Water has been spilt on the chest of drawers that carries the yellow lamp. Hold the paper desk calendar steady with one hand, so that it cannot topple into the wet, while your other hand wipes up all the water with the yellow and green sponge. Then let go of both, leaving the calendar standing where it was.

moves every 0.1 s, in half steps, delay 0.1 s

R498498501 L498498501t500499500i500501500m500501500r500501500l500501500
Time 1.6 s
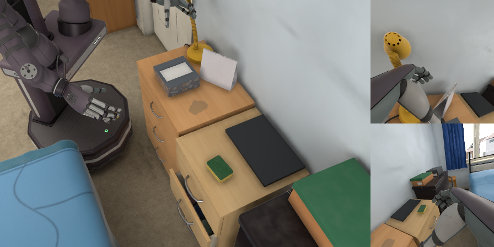C552 R436723450571561535551489415114t515476637i521609641m504609641r487610636l472611618e332636498 L496734581540552425410510458114t515524637i521391641m504391641r487390636l472389618e404638642

R509504498 L505500495501498502500t500489502i500512500m500512500r500512500l501510503
R525514491498502500500 L518502486503494505500t500488502l500511502
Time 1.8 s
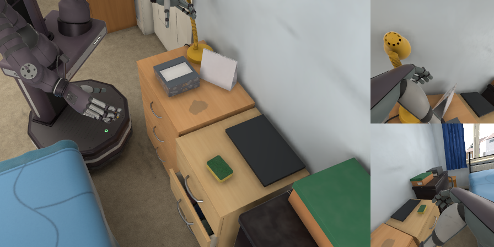C552 R436723450571561535551489415114t515476637i521609641m504609641r487610636l472611618e332636498 L496734581540553425410510458111t515521638i521395641m504394641r487394636l472393620e404637642

R549530485496504501500 L533504473506488508500t500484501i500511500m500512500r500512500l500514501
R571544478495504503500 L542506461510484511500t500486500i500512500m500512500r500512500l500512500
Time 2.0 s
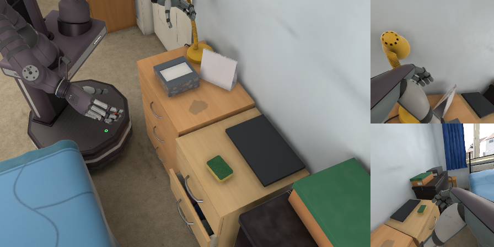C552 R440725449571562534550489414114t515476637i521609641m504609641r487610636l472611618e335637495 L499734579542555427411508455093t515511640i521403641m504403641r487403636l472402621e406638640

R589552472495506503500 L548506454513480513500t500488500i500512500m500512500r500512500l500512500
R600558468493508503500 L551506450514478518500t500488500i500512500m500512500r500512500l500512500
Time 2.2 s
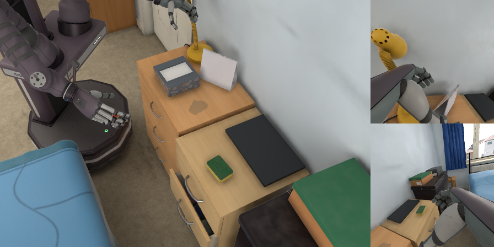C552 R447730447571563532550488414114t515476637i521609641m504609641r487610636l472611618e340640489 L503735576544559432413507451075t515502639i521412641m504412641r488411636l473411621e409638636

R604562467491510502500 L553506449516476518500t500496500i500511500m500511500r500511500l500505500
R606564467491510504500 L553506449516476520500t500497500i500505500m500505500r500505500l500505500
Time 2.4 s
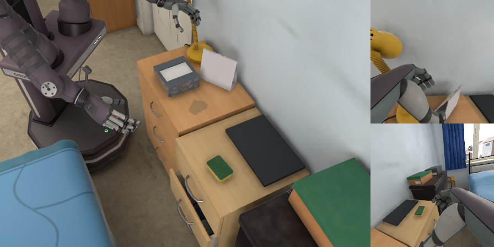C552 R456735444571564529548487413114t515476637i521609641m504609641r487610636l472611618e347644483 L508736572545564438417505445062t515496640i521419641m504419641r488418636l472417621e412639631

R606564467491510504500 L553506449516476518500t500499500i500504500m500504500r500503500l500502500
R606562467489510504500 L553506449514476520500
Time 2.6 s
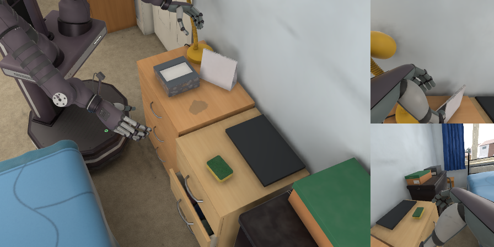C552 R465741440571566526545485412114t515476637i521609641m504609641r487610636l472611618e355649478 L513737567546569444421503439059t515496640i521421641m504421641r488420636l472419621e415641625

R607562465489510504500 L553508449514476518500i500501500m500501500
R607562465489510504500 L555508449514476518500t500496500i500504499m500502499r500501500
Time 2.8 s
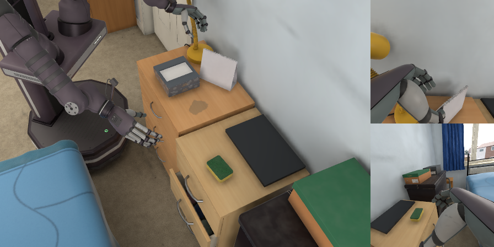C552 R474747437570568522543483411114t515476637i521609641m504609641r487610636l472611618e363654475 L518738563546574451425502433057t515495640i521422641m504422641r488421636l472419621e419643620

R609562466491510504500 L553510451513480515500t500501500i500501500m500501500
R609562466491510502500e606576494 L550510454509484514500t500499500i500499500m500499500
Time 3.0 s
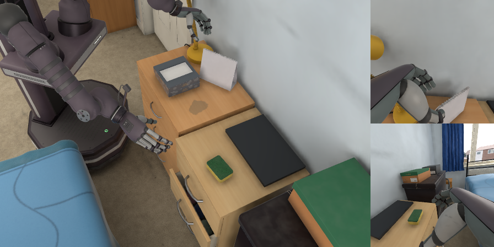C552 R484753434570569518541482411114t515476637i521609641m504609641r487610636l472611618e372660473 L523739559545578457430501429054t515493640i521425640m504424640r488422636l472419621e423647615

R609562466491510502500e603582498 L545510459506488510500m500499500
R605562465491510502500e600588503 L539506464505492505500i500499500
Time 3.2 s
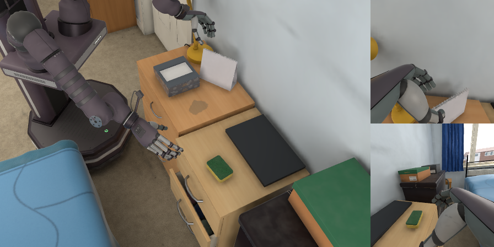C552 R493759431570570515539480410114t515476637i521609641m504609641r487610636l472611618e381667473 L527740555544581461433500426056t515493640i521423641m504422640r488422636l472419621e427650611

R600558468491508502500e591590505 L534506471
R593554471e582592509 L528504478
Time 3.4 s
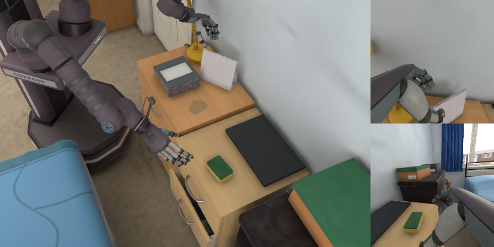C552 R502764428569571512538479410114t515476637i521609641m504609641r487610636l472611618e389674473 L530741552543582462434500425055t515493640i521422641m504423640r488422636l472419621e430653608

R580546474 L518504486t500501500
R571538478 L510500494
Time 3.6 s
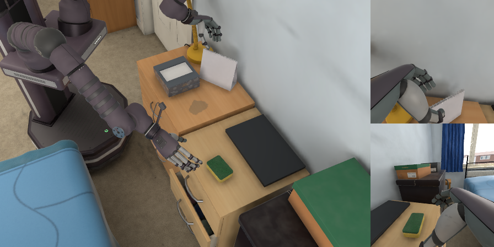C552 R510769425569572511537478410114t515476637i521609641m504609641r487610636l472611618e394682473 L532742551543582463434501425055t515493640i521422641m504423640r488422636l472419621e431655607

R556530480e540574503
R543522483e533564501
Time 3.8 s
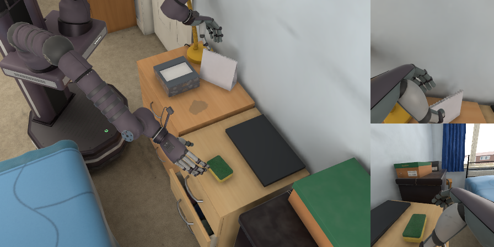C552 R515772423569571511537478410114t515476637i521609641m504609641r487610636l472611618e398689472 L533742550544582463434501425056t515494640i521422641m504423640r488422636l472419621e431655607

R529514490e521544505
Re510526500
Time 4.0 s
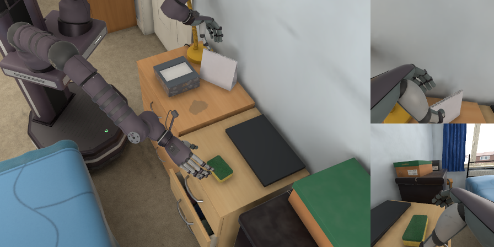C552 R518774422569571510537478410114t515476637i521609641m504609641r487610636l472611618e400693473 L533742550544582463434501425056t515494640i521422641m504423640r488422636l472419621e431655607

hold
hold
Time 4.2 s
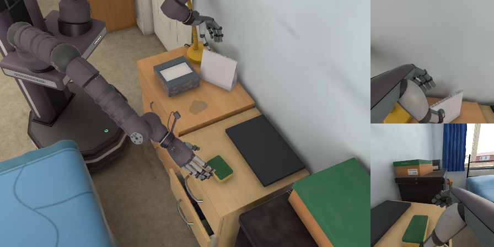C552 R519774422569571510537477410114t515476637i521609641m504609641r487610636l472611618e400694473 L533742550544582463434501425056t515494640i521422641m504423640r488422636l472419621e431655607

hold
hold
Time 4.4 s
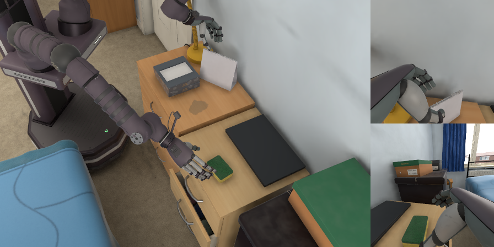C552 R519774422570571510536477410114t515476637i521609641m504609641r487610636l472611618e400694473 L533742550544582463434501425056t515494640i521422641m504423640r488422636l472419621e431655607

hold
hold
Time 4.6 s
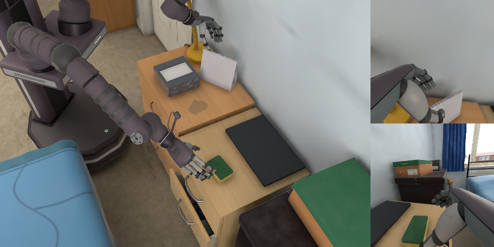C552 R519774422569571510536477410114t515476637i521609641m504609641r487610636l472611618e400694473 L533742550544582463434501425056t515494640i521422641m504423640r488422636l472419621e431655607

R497496503 L497496503
R499494504
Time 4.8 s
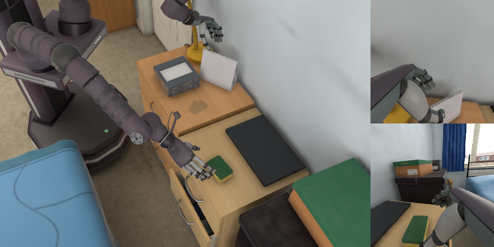C552 R519774422569571510536477410114t515476637i521609641m504609641r487610636l472611618e400694473 L533742551544582463434501425056t515494640i521422641m504423640r488422636l472419621e431655607

R499494504
hold
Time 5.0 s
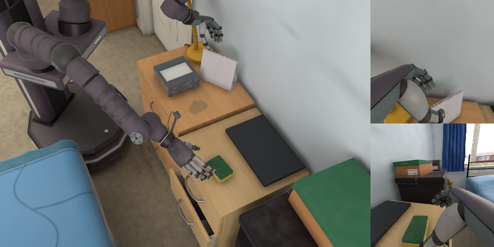C552 R519774422569571510536477410114t515476637i521609641m504609641r487610636l472611618e400694473 L533741551544582463434501425056t515494640i521422641m504423640r488422636l472419621e431655607

hold
R500498502 L500500502t500499500i500501500m500501500r500501500l500501500
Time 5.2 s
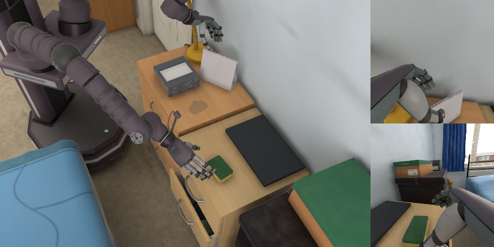C552 R519774422569571510536477410114t515476637i521609641m504609641r487610636l472611618e400694473 L533741551544582463434501425056t515494640i521422641m504423640r488422636l472419621e431655607

R513504505 L505514497t500495500i500505500m500504500r500505500l500505500
R531514507 L512534494
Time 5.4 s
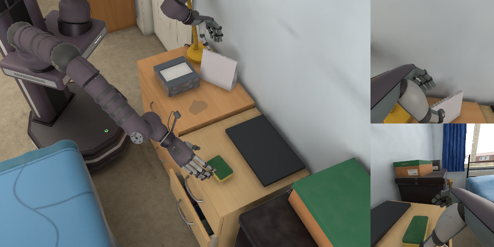C552 R519774422570571510536477410114t515476637i521609641m504609641r487610636l472611618e401694473 L533742551544582462434501425053t515492640i521424641m504424640r488423636l472421621e432655607

R551526512 L516556493t499500500i500501500m500499500
R561536512 L515568495t500493499i500503499m500501500
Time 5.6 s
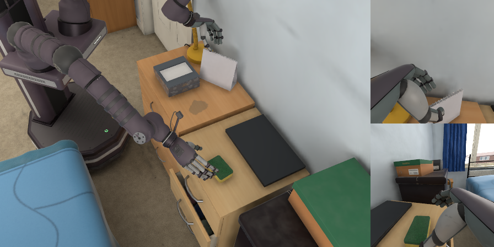C552 R524776423569571510537477410114t515476637i521609641m504609641r487610636l472611618e402699473 L534746550544582463434501425049t515490640i521427641m504426640r488426636l473424621e434658605

R559544512 L509566496t500499500i500501500m500502500
R551550510 L504558499t501494500i500505500
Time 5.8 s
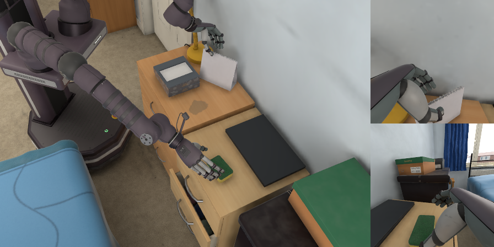C552 R529780424569571510537478410114t515476637i521609641m504609641r487610636l472611618e404709473 L536752549543582463434501425044t515486639i521428640m504426640r488427636l473424621e436661603

R537550507 L500546500t500503500i500499500m500499500
R526546504 L500534502t500502500i500499500m500500501
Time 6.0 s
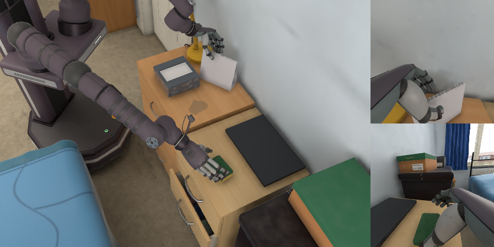C552 R533785425569571511537478410114t515476637i521609641m504609641r487610636l472611618e406720474 L536757549544582462434501425042t515486639i521430640m504427640r488427636l473424621e437663601

R514538501 L498520501
R508528502 Lm500501500
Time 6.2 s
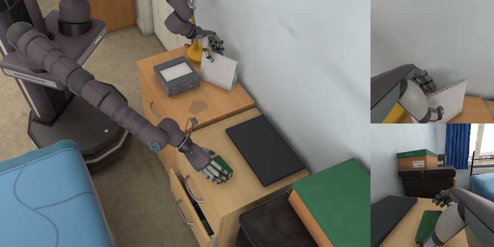C552 R535789425569571510537478410114t515476637i521609641m504609641r487610636l472611618e406729476 L536759549544582462434500425046t515488639i521428640m504427641r488427636l473424621e437664600

R500516500
hold
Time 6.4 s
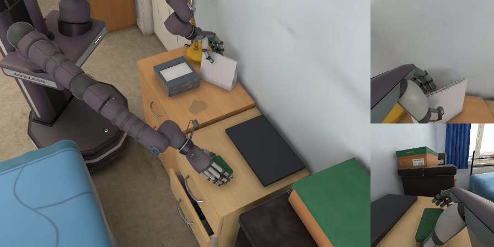C552 R536791425569571510537477410114t515476637i521609641m504609641r487610636l472611618e406734477 L536760549544582462434501425046t515489639i521428640m504427640r488427636l473424621e437664600

R497500503
hold
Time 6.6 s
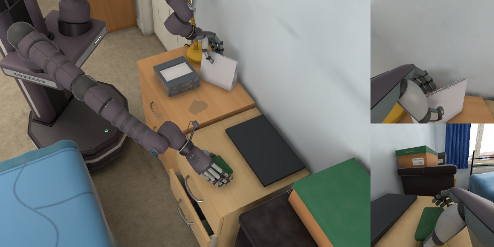C552 R536791425569571510536477410114t515476637i521609641m504609641r487610636l472611618e406735477 L536760549544582462434501425046t515489639i521428640m504427640r488427636l473424621e437664600

hold
hold
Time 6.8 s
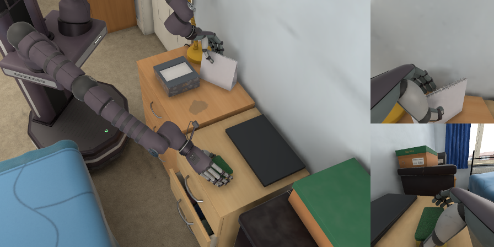C552 R536791425569571510536477410114t515476637i521609641m504609641r487610636l472611618e406735478 L536760549544582462434501425046t515489639i521428640m504427640r488427636l473424621e437664600

Rt500510502i500488500m500488500r500488500l501491503 Lt500488500i500511500m500512500r500512500l500512500
Rt500511502l501490503
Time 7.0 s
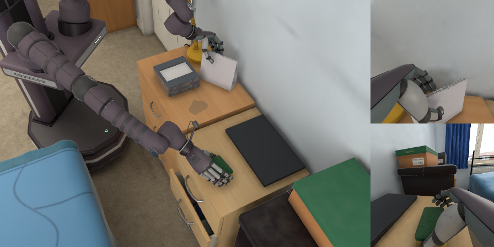C552 R536791425570571510536477410113t515478638i521606641m504606641r487607636l472608619e406735478 L536760549544582463434501425041t515486640i521430640m504430641r487430636l472427621e437664600

Rt500512501i500489500m500488500r500488500l500489501 Lt500489500i500512500m500512500r500513500l500512500
Rt500513500i500488500m500488500r500488500l500489500 Lt500491500i500505500r500506500
